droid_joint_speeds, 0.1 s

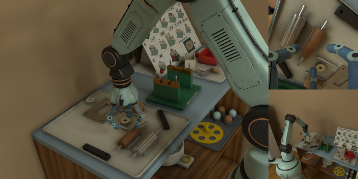R joints 22 20 114 4 40 -4, 392 -169 85, -2 -1 -100, 93 -36 -1, 64, tips 0 -40 147, 35 20 146, -35 20 147. Torso joints 279. Base. Camera 113 622 713, 25 -82 -52, -97 -24 -9

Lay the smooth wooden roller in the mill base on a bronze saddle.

[-0.02, 0.06, 0.00, 0.02, -0.04, 0.05, 0.54, 0.000, 0.000, 0.000, 0.000, 0.000, 0.000, 0.000, 0.000, 0.000, 0.000, 0.000, 0.000, 0.00]
